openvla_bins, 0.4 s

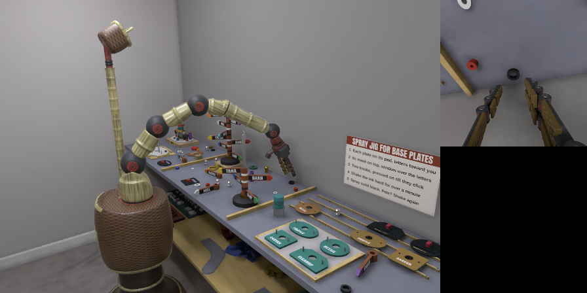R 393 141 1877, 43 80 41, -39 -25 89, 48. Base. Camera 761, -5 -96 -28

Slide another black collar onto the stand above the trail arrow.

134 151 137 128 128 128 92 128 128 128
